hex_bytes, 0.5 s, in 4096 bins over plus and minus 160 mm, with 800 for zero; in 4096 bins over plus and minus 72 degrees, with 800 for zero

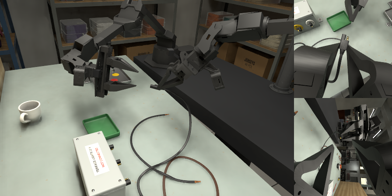R -32 278 569, 96 9 -26, 14 -97 19, 40. L 51 287 544, -64 76 2, 20 14 97, 16. Camera 1256, 2 52 86, 100 -3 0

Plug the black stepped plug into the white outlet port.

7B5793A1B7DC7DD8106487FD8027FE800800800E8E
